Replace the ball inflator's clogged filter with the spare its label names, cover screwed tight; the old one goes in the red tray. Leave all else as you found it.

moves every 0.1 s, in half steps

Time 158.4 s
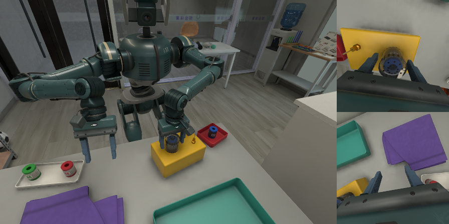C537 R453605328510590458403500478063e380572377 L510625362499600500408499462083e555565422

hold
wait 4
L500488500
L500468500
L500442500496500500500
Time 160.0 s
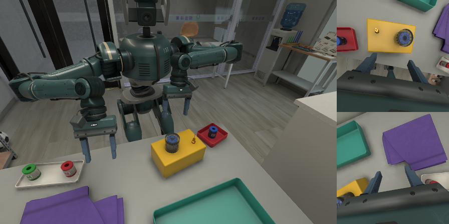C537 R453605328510590458403500478063e380572377 L513602383495596472408485464085e578551439

hold
hold
hold
hold
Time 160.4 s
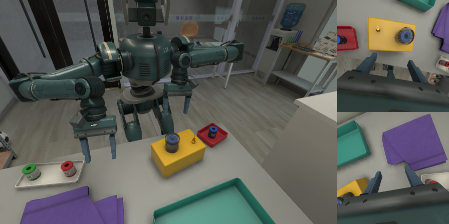C537 R453605328510590458403500478063e380572377 L513602385495595470408484464085e580551440

hold
hold
hold
hold
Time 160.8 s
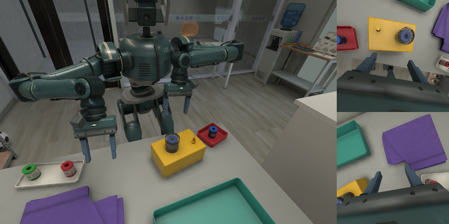C537 R453605328510590458403500478063e380572377 L513602385495595470408484464085e580551440

hold
hold
hold
hold
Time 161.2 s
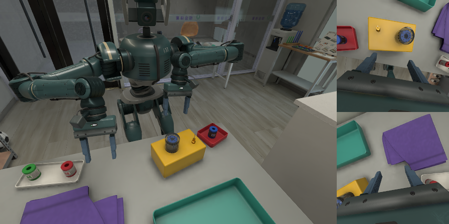C537 R453605328510590458403500478063e380572377 L513602385495595470408484464085e580551440

done
